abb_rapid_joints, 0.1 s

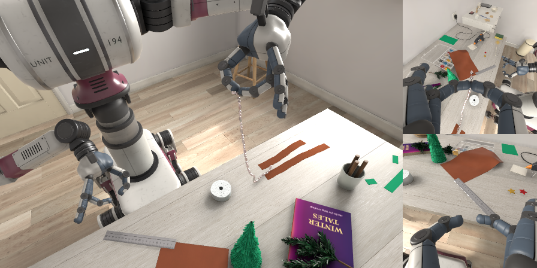R joints 13 37 106 141 -35 84 -33, 364 -86 820, 81 14 -57, 26 -96 13, 22, tips 0 -20 129, 23 101 131, 0 19 131, -23 101 131. L joints 84 77 117 117 -59 -56 58, 511 222 1119, 32 -75 -58, -92 -39 0, 0, tips 0 11 130, 23 -81 143, 0 -6 132, -23 -81 143. Torso joints 200. Camera 790 14 1351, -67 29 -69, 49 87 -11
T_ROB_R: MoveAbsJ [12.6,37.5,106.3,141.4,-34.6,84.4,-32.7], vmax, fine, tool0;
T_ROB_R: g_MoveTo 21.5;
T_ROB_R: Set_thumb [0.0,-20.5,129.1];
T_ROB_R: Set_index [23.0,101.0,130.6];
T_ROB_R: Set_middle [0.0,18.7,130.7];
T_ROB_R: Set_ring [-23.0,101.1,130.6];
T_ROB_L: MoveAbsJ [83.6,77.1,117.1,116.9,-58.9,-56.2,57.5], vmax, fine, tool0;
T_ROB_L: g_MoveTo 0.0;
T_ROB_L: Set_thumb [0.0,10.8,130.5];
T_ROB_L: Set_index [23.0,-81.2,143.2];
T_ROB_L: Set_middle [0.0,-5.6,132.1];
T_ROB_L: Set_ring [-23.0,-81.0,143.3];
Set_torso [199.6];

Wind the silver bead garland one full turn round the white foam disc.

T_ROB_R: g_MoveTo 21.3;
T_ROB_R: Set_thumb [0.0,-20.4,129.2];
T_ROB_R: Set_index [23.0,103.4,128.1];
T_ROB_R: Set_middle [0.0,19.3,131.1];
T_ROB_R: Set_ring [-23.0,103.4,128.1];
T_ROB_L: MoveAbsJ [83.5,77.2,117.1,116.9,-58.8,-56.1,57.5], vmax, fine, tool0;
T_ROB_L: Set_thumb [0.0,5.2,126.8];
T_ROB_L: Set_index [23.0,-83.4,142.1];
T_ROB_L: Set_middle [0.0,1.9,127.9];
T_ROB_L: Set_ring [-23.0,-82.9,142.4];
